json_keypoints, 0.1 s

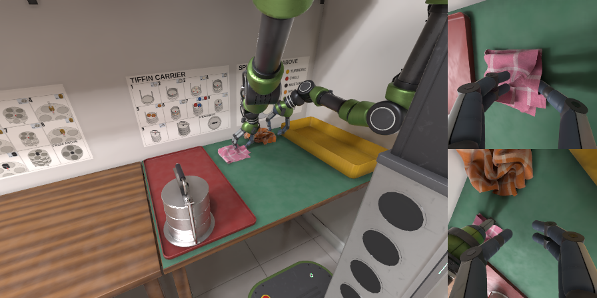R 545 -131 121, 20 17 -97, -62 -74 -26, 32, tips 0 -25 145, 12 24 147, -12 24 147. L 620 26 35, 14 45 -88, 0 -89 -45, 40, tips 0 29 145, 12 -28 147, -12 -28 147. Base. Camera -228 466 570, 80 -33 -50, -40 -92 -4
{"right": {"points": [520.6, -151.2, 237.3, 560.7, -111.6, 128.1, 528.5, -150.3, 114.7], "thumb": [0.0, -25.1, 145.3], "index": [11.5, 24.3, 146.6], "middle": [-11.5, 23.9, 146.5]}, "left": {"points": [602.8, -27.4, 140.7, 620.1, -0.5, 21.2, 620.0, 53.0, 48.3], "thumb": [0.0, 29.2, 145.2], "index": [11.5, -28.0, 146.7], "middle": [-11.5, -27.8, 146.6]}, "base": [0.0, 0.0, 0.000]}

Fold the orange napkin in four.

{"right": {"points": [520.7, -151.0, 237.3, 560.7, -111.5, 128.1, 528.5, -150.2, 114.7], "thumb": [0.0, -25.8, 145.3], "index": [11.5, 24.6, 146.4], "middle": [-11.5, 23.9, 146.6]}, "left": {"points": [602.8, -30.5, 142.2, 620.0, -3.7, 22.6, 619.9, 50.0, 49.8], "thumb": [0.0, 29.2, 145.1], "index": [11.5, -28.0, 146.8], "middle": [-11.5, -27.8, 146.9]}}
